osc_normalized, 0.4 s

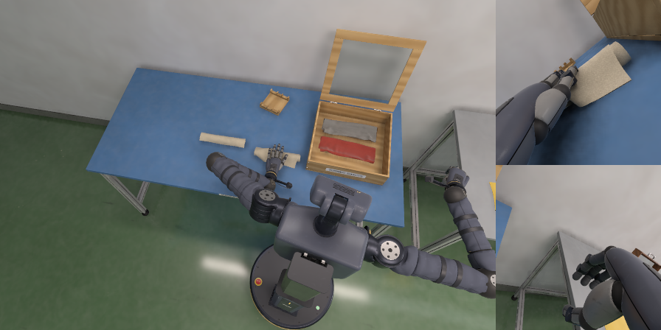R 542 -448 1082, 34 -8 -94, 91 -21 34, 38, tips 15 20 124, 21 74 125, 3 73 125, -13 74 122, -28 76 109. L 468 298 822, 50 8 -86, -85 -14 -51, 29, tips 55 -105 73, 27 -144 97, 4 -153 102, -18 -145 97, -40 -122 87. Base. Camera -318 87 2341, 42 21 -88, 39 -92 -4

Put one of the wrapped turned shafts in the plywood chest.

[0.000, 0.000, 0.000, 0.000, 0.000, 0.000, 0.20, 0.000, 0.000, 0.000, 0.000, 0.000, 0.000, 0.000, 0.000, 0.000, 0.000, 0.000, 0.000, 0.000, 0.000, 0.000, 0.113, 0.017, 0.002, -0.005, 0.018, -0.012, 0.37, -0.002, 0.002, 0.011, 0.000, 0.000, 0.000, 0.000, 0.000, 0.000, 0.000, 0.000, 0.000, 0.000, -0.002, -0.009, 0.000, 0.000, 0.000]
